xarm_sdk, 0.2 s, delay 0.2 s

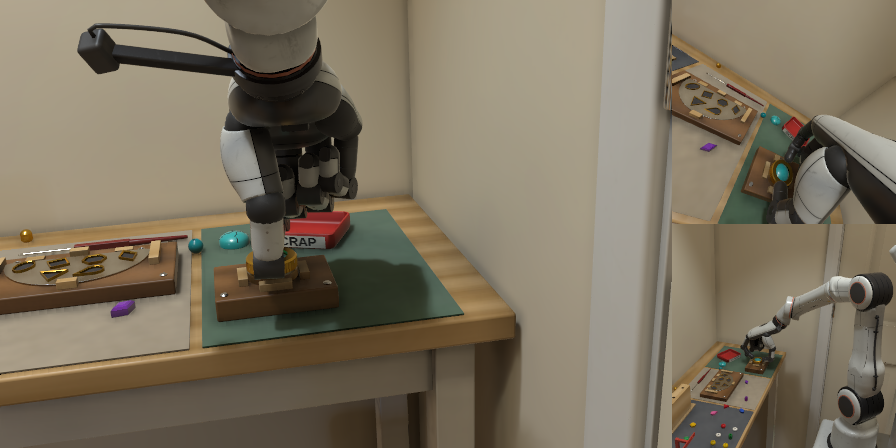R 509 -253 33, 1 1 -100, 100 -9 0, 22, tips 24 37 154, 24 95 156, 9 64 89, -14 61 79, -31 59 72. Camera -144 -270 289, 94 -6 -33, -8 -100 -6
arm.set_servo_cartesian([508.7, -253.4, 33.0, 179.7, -0.3, 84.8])
arm.set_gripper_position(135)
arm.move_thumb(23.7, 36.5, 154.5)
arm.move_index(24.3, 94.8, 155.8)
arm.move_middle(9.4, 64.3, 89.2)
arm.move_ring(-14.3, 61.2, 79.3)
arm.move_little(-31.3, 59.3, 72.3)

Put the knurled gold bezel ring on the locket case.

arm.set_servo_cartesian([506.7, -252.3, 29.6, 179.8, 0.0, 67.3])
arm.set_gripper_position(40)
arm.move_thumb(24.1, 42.7, 152.9)
arm.move_index(25.0, 90.0, 154.5)
arm.move_middle(9.4, 64.4, 89.1)
arm.move_ring(-14.4, 61.6, 78.9)
arm.move_little(-30.5, 58.7, 72.3)
